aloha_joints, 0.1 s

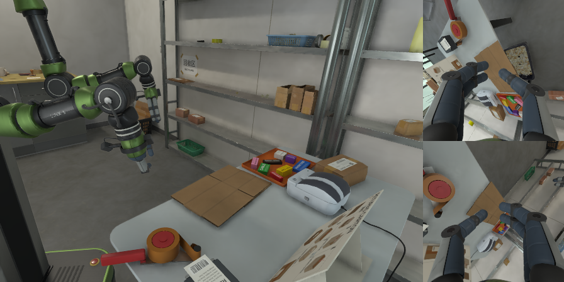R joints 10 3 106 2 -97 -100, 511 -199 334, 16 65 -75, -14 76 63, 20, tips 0 -19 146, 12 18 146, -12 18 146. L joints 4 1 110 -12 -99 -92, 509 203 333, 21 -46 -86, 4 89 -46, 18, tips 0 18 145, 12 -17 146, -12 -17 146. Torso joints 805. Base. Camera 604 -851 666, 14 91 -39, 99 -13 4
[0.062, 0.021, 1.914, -0.209, -1.723, -1.606, 0.14, 0.000, 0.018, 0.145, 0.012, -0.017, 0.146, -0.012, -0.017, 0.146, 0.175, 0.045, 1.845, 0.041, -1.685, -1.741, 0.16, 0.000, -0.019, 0.146, 0.012, 0.018, 0.146, -0.012, 0.018, 0.146, 0.805, 0.000, 0.000, 0.000]

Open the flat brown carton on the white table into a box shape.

[0.063, 0.023, 1.909, -0.208, -1.722, -1.606, 0.14, 0.000, 0.018, 0.146, 0.012, -0.016, 0.146, -0.012, -0.016, 0.146, 0.173, 0.048, 1.841, 0.040, -1.684, -1.740, 0.16, 0.000, -0.020, 0.145, 0.012, 0.018, 0.146, -0.012, 0.018, 0.146, 0.805, 0.006, 0.059, -0.112]
